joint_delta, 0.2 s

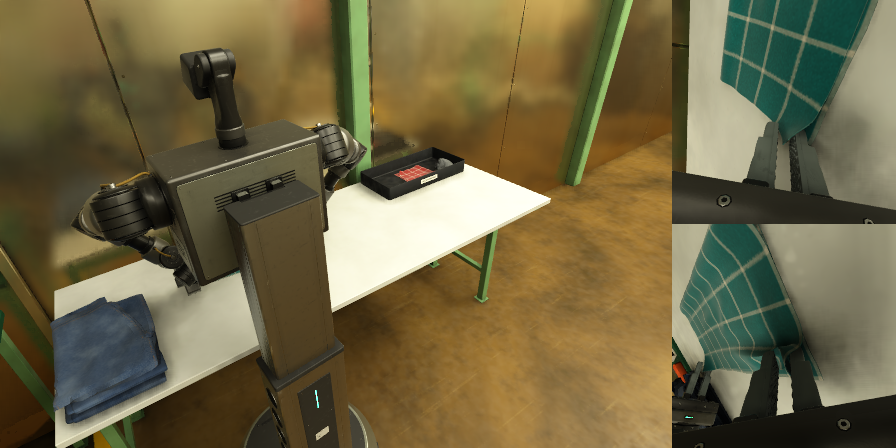R joints 60 45 -122 93 4 0 -33, 457 -196 22, 28 65 -70, -28 -65 -71, 13. L joints 70 12 -142 99 -13 -70 -120, 490 136 23, 70 -4 -71, -71 4 -71, 13. Torso joints 882. Base. Camera -792 282 964, 71 -45 -54, -58 -81 -7

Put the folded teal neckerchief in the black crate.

R499507499502502505496500 L499501495513503487502500 B500500500
